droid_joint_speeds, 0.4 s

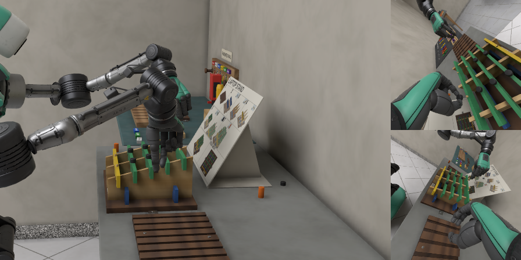R joints 98 77 -65 100 118 -82 -45, 495 -306 159, 0 0 -100, 35 94 0, 22, tips 15 28 124, 24 65 126, 6 65 125, -10 40 66, -21 39 60. L joints 96 23 -56 75 90 -81 -49, 619 15 169, 25 -1 -97, 3 100 0, 3, tips 15 -35 124, 16 -59 125, 7 -45 62, -10 -43 55, -22 -42 51. Torso joints 148. Base. Camera 227 -1507 531, 28 93 -23, 96 -28 3

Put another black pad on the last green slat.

[0.00, 0.01, 0.00, 0.01, 0.00, 0.00, 0.00, 0.77, 0.000, 0.000, 0.000, 0.000, 0.000, 0.000, 0.000, 0.000, 0.000, 0.000, 0.000, 0.000, 0.000, 0.000, 0.000, -0.07, 0.04, -0.02, 0.12, -0.05, 0.06, 0.08, 1.00, 0.000, 0.000, 0.000, 0.000, 0.000, 0.000, 0.000, 0.000, 0.000, 0.000, 0.000, 0.000, 0.000, 0.000, 0.000, 0.000, 0.000, 0.000, 0.000]
